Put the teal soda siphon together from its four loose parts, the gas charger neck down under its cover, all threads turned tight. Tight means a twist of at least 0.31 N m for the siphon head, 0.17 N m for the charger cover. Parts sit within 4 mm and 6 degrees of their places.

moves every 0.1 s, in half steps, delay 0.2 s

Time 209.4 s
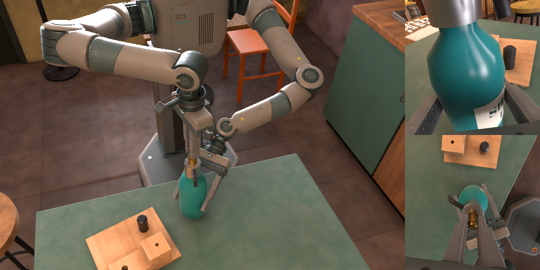C545 R496682412500600500448500585017e417616444 L493733405459543420411500546087e592687502

hold
R501486506500492500500
R501464506500482500500
R488448497499470502500
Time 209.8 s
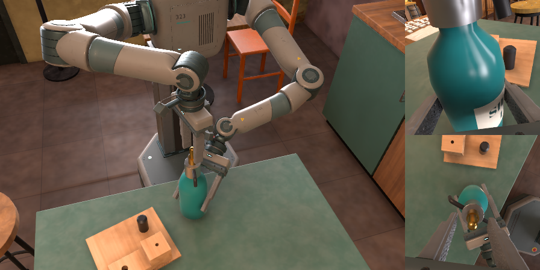C545 R496682412500600500448500585053e417616444 L493733405459543420411500546087e592687503

R462446481499460502500
R430466464500454500500
R405494452500452500500
R392520446500452500500e432534504
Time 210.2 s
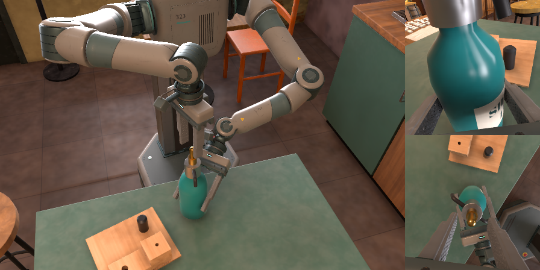C545 R493674410500600500433500575053e414614445 L493733405459543420411500546087e592687502

R387538445499452502500e431538506
R395554448499450502500
R406574453499450502500
R422592461499450502500
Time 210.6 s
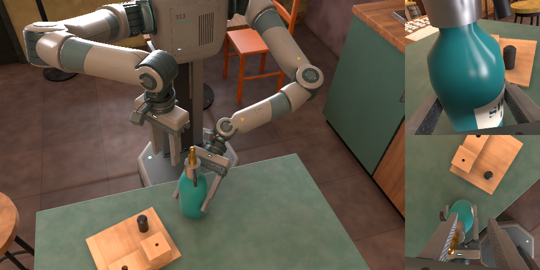C545 R475678401500600500415500553053e402620446 L493733405459543420411500546087e592687503

R438608470500452500500
R456620480500452500500
R470626487498452499500e483562493
R483626493497452501500e494560491
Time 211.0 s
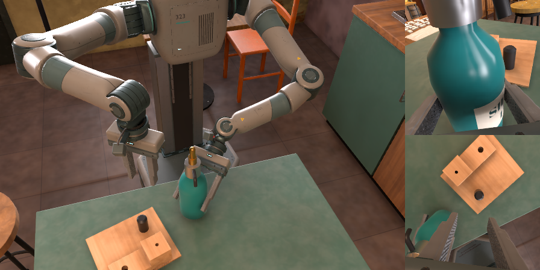C545 R462694394500600501404500527053e394631446 L493733405459543420411500546087e592687503

R491622499497452501500e497552493
R496608502499454502500e507552490
R499586502500456500500e508546491
R501558503500466500500e510532492
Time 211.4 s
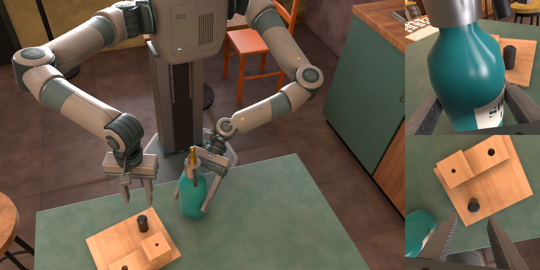C545 R459715392500600500400500499053e392640445 L493733405459543420411500546087e592687503

R501530503
hold
hold
R501498503
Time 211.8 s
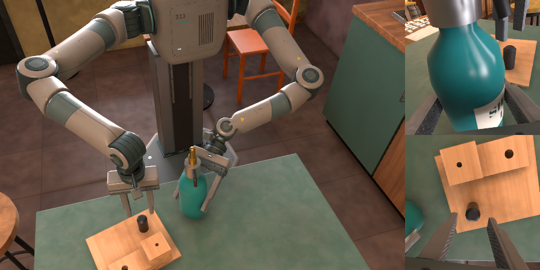C545 R459725392500600500402500481053e393644445 L493733405459543420411500546087e592687503

hold
R501502503
R501520503
R499544504
R499566504
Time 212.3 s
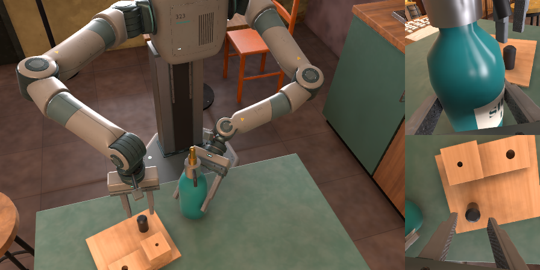C545 R459726392500600500402500481053e393644445 L493733405459543420411500546087e592687503

R499574504
R501562503
R501542503
R501522503498500499500
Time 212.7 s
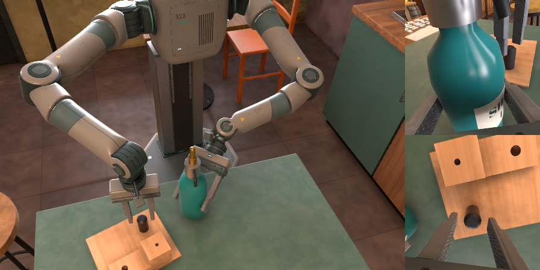C545 R459737392500600501402500481053e394650444 L493733405459543420411500546087e592687503

hold
R499500504
R501498503500500500474
hold
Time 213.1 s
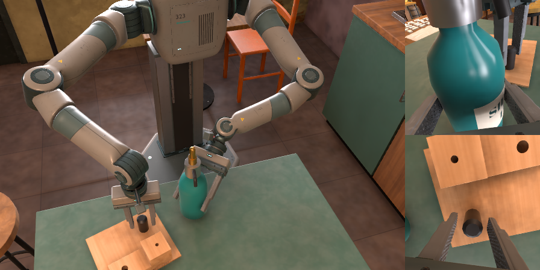C545 R458741392500600500402500481053e394651444 L493733405459543420411500546087e592687503

hold
hold
hold
hold
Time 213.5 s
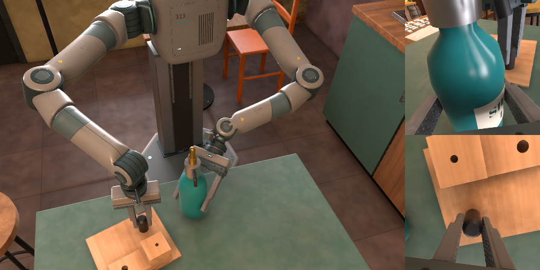C545 R458741392500600500402500481031e394651444 L493733405459543420411500546087e592687503

R501474503
R501448503500498500500
R502414504500492500500
R502392504500484500500e497448505
R504374505500478500500
R505364506499474502500
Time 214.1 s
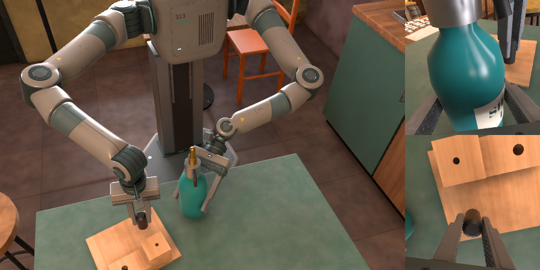C545 R458732392500600500402500478031e392646445 L493733405459543420411500546087e592687503

R510362510499470502500
R515362513500470500500
R523362516500468500500
R529364517502468501500
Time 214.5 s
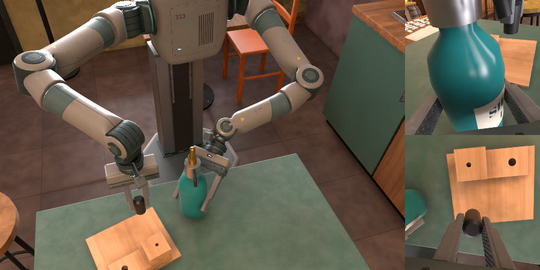C545 R460710393500600499407500463031e392636446 L493733405459543420411500546087e592687503

R537368523502470501500e537440499
R547372527500470500500e544438499
R558380535500470500500
R571388541500468500500
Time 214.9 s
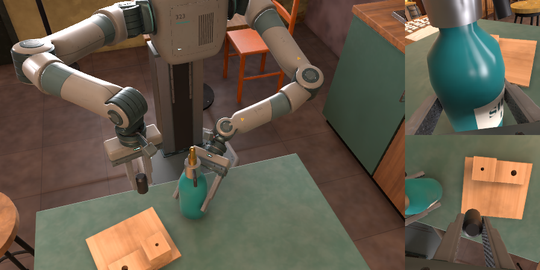C545 R465688395500600500415500447031e397626446 L493733405459543420411500546087e592687503

R585404549500468500500
R597420554499470502500
R601444557499470502500
R600460556500470500500e578472492
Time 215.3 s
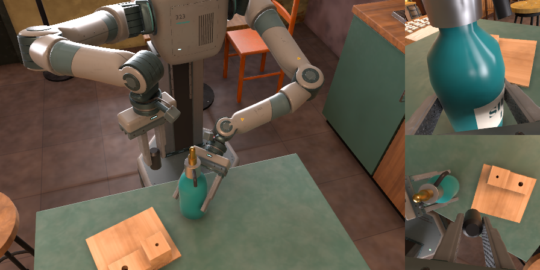C545 R479669403500600500428500431031e406618446 L493733405459543420411500546087e592687503

R587478550500472500500e567480495
R569488540501476498500
R542496527500484500500
hold
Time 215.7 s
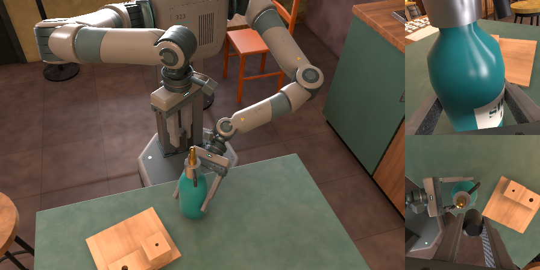C545 R492664410500600500438500421031e417614445 L493733405459543420411500546087e592687502

R507498507
hold
hold
R503516502
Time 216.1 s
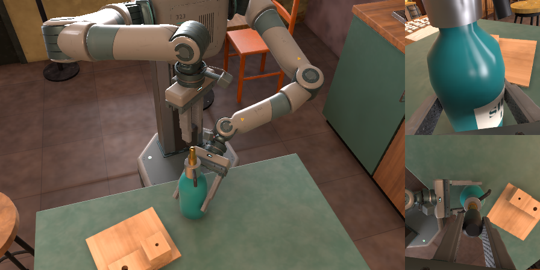C545 R496664412500600500443500418031e419613444 L493733405459543420411500546087e592687502

R502534501
R502554501
R502560501
R501558503
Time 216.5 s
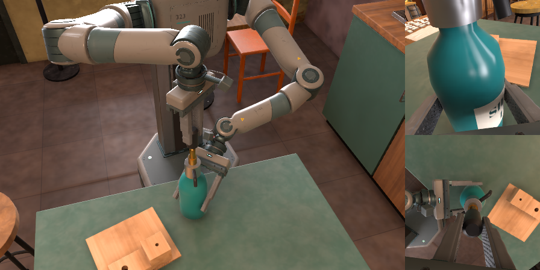C545 R497669412500600500443500418031e419616444 L493733405459543420411500546087e592687502

R502548504
R501536503
R499524504
hold
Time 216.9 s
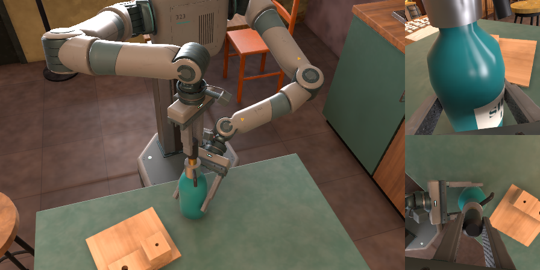C545 R497678412500600500443500418031e418621442 L493733405459543420411500546087e592687503

R499508504
R501508503
hold
hold
